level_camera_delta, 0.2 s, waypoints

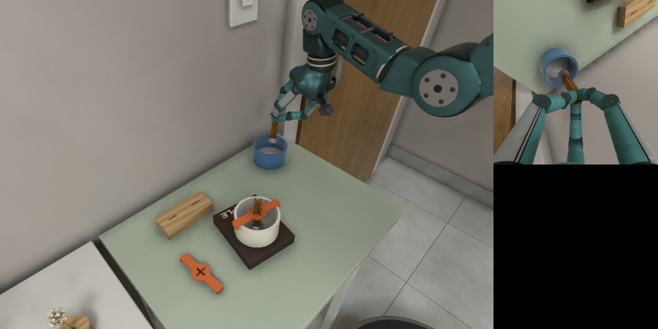R 83 411 647, -53 84 13, -82 -54 20, 2, tips 0 -6 151, 9 5 153, -10 6 153. Camera 558, 1 66 75, 100 -1 0

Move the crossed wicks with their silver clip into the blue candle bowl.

R491505505501504501498t500503499i486494493m514494492
